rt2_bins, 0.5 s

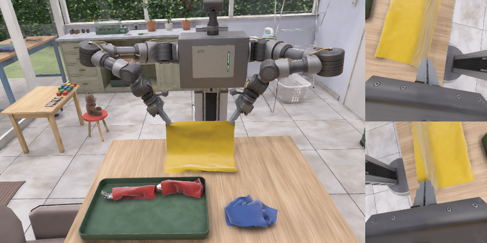R 363 -224 161, 0 53 -85, 100 0 0, 2. L 362 81 162, -1 -50 -86, -100 0 1, 2. Base. Camera 1459 -66 756, -88 -7 -48, -6 100 -4

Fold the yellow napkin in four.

0 124 128 137 128 144 127 255 124 128 137 128 144 128 248 128 128 128
